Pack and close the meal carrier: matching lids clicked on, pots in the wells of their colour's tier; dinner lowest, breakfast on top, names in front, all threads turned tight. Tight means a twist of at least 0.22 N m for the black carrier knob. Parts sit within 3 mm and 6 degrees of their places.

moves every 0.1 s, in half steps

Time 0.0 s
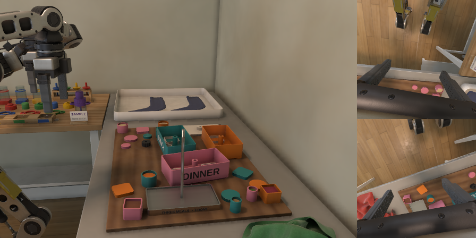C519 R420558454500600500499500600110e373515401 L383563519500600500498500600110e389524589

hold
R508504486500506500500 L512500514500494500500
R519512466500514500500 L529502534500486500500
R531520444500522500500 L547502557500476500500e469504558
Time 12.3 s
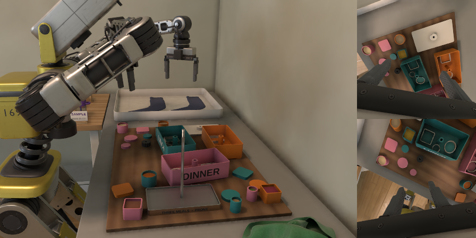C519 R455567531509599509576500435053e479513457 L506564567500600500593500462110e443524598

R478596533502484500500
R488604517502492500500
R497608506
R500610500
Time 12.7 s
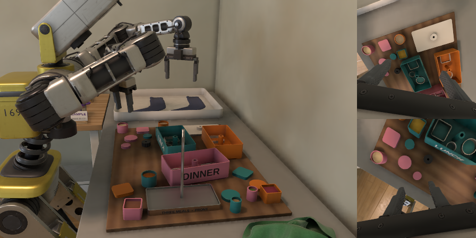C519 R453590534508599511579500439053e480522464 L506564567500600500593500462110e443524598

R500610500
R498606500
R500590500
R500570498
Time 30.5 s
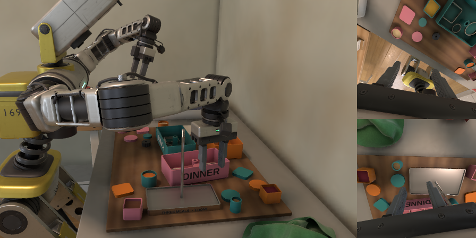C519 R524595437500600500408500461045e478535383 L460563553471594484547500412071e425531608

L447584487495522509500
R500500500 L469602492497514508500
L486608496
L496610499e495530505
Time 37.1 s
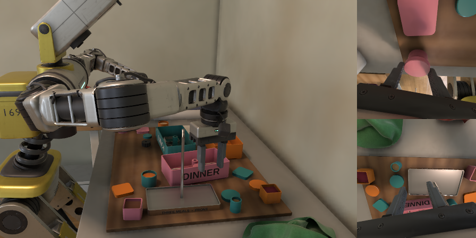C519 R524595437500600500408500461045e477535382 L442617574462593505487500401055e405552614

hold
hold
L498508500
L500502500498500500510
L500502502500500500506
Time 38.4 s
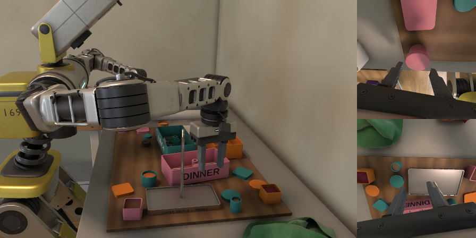C519 R524595437500600500408500461045e477535382 L441613574463593505487500401060e403552614

hold
L500500500500500500466
hold
hold
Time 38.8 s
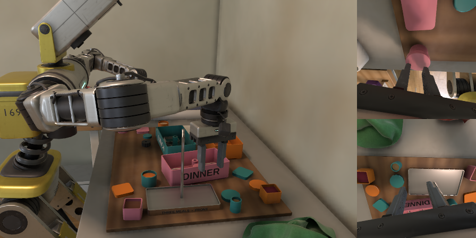C519 R524595437500600500408500461045e477535382 L441612575462593505487500401026e403552614

hold
L500502500
L500508500
L500514500
L500512500
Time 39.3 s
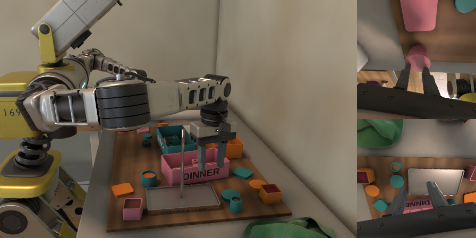C519 R524595437500600500408500461045e477535382 L441614575463593505487500401026e403552614

L500504500
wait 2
L500512500
L498518500
L498526500
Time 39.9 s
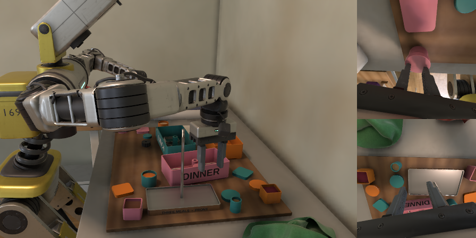C519 R524595437500600500408500461045e477535382 L441614574463593505487500401026e404552614

L498530500
L498530500
hold
hold
L498512500
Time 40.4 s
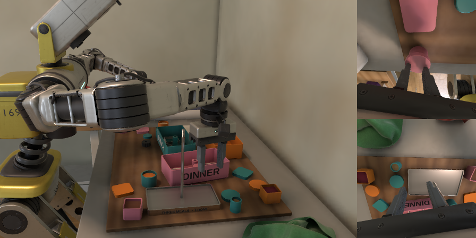C519 R524595437500600500408500461045e477535382 L441615575462592506487501401026e404552614

L500496500
L500492500
L498492500500500500537
hold
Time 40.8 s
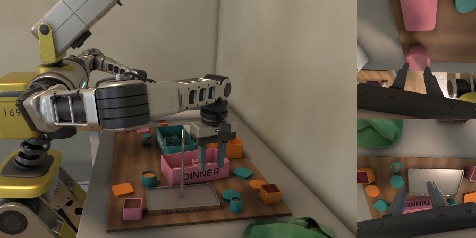C519 R524595437500600500408500461045e477535382 L441613575462592505487500401050e404552614

L500498500
hold
L502502500
L504514501
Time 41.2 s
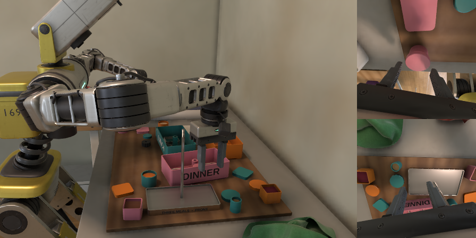C519 R524595437500600500408500461045e477535382 L441614575462593505487500401063e404552614

L506524499
L504520499
L502512500
hold
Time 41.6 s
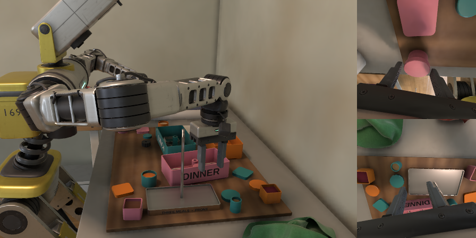C519 R524595437500600500408500461045e477535382 L442617575462592505487500401063e405552614

hold
L500500500500500500460
L500500500500500500460
L500500500500500500460
L500500500500500500490
L500500500500500500490
L500500500500500500490
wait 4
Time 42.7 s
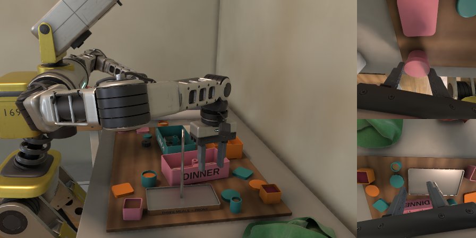C519 R524595437500600500408500461045e477535382 L442617574462592505487500401054e405552614

L502474496
L505446491500498500500
L515428474500494500500
L528426455500488500500
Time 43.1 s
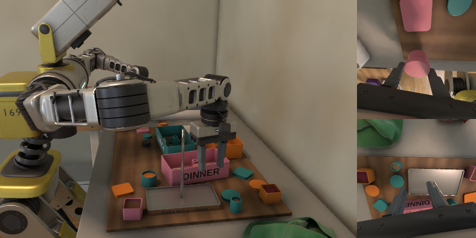C519 R524595437500600500408500461045e477535382 L443608572462593504489500401054e407551614

L539440434500484500500
L547460419500482502500e597466486
L552480410498480502500e606464473
L554494408498478500500e603472465
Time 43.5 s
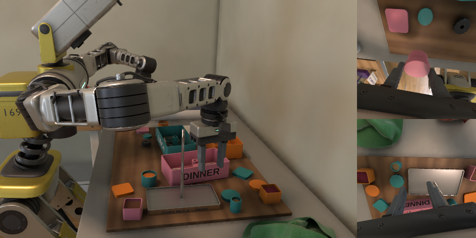C519 R524595437500600500408500461045e477535382 L453598556462592499502500400054e427544611

L554500408500478500500
L554500406500478500500
L556502406498480500500
L556502406498480498500
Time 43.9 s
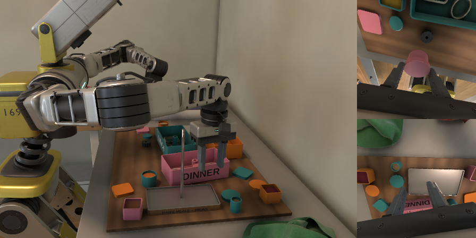C519 R524595437500600500408500461045e477535382 L465598536462592494517501401054e448541600

L556502406498478498500
L556502406498478500500
L556502408498478500500e563492429
L556500408500478498500
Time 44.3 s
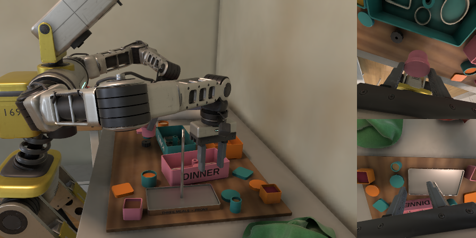C519 R524595437500600500408500461045e477535382 L476598516463592488532500405054e463540586

L556500408500478498500
L556502406498478500500
L558502407498478500500
L558500409500480498500
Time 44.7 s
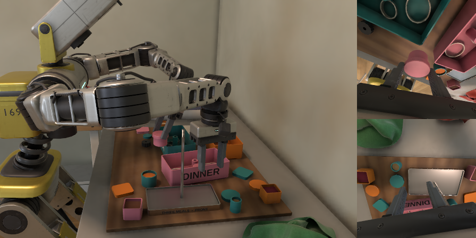C519 R524595437500600500408500461045e477535382 L488598496465592482547500412054e474540570

L556500410500480498500
L553502414498480498500
L545502431498482498500
L535502450500488498500
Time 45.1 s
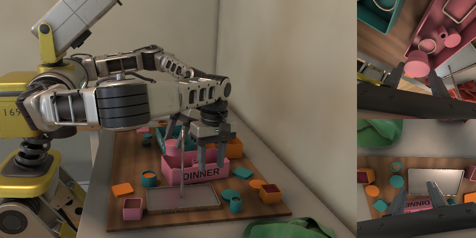C519 R524595437500600500408500461045e477535382 L498598480468592478558500418054e479541553

L519502474500494500500
L507502491
R500500500 L502500500
hold
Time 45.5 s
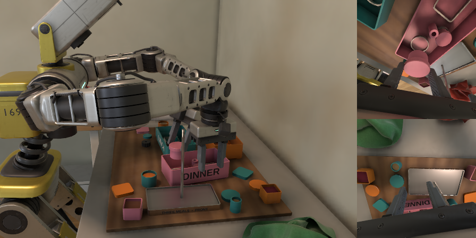C519 R524595437500600500408500461045e477535382 L501598475469592477561500421054e480541549

L502504502
L502524500
L500546500
L498554500
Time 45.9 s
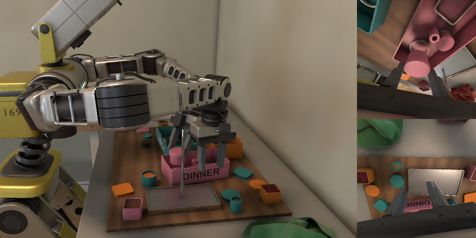C519 R524595437500600500408500461045e477535382 L502603475469592477561500421054e480544548

L500550500
L500538500
L502528500498498500500
L502526500
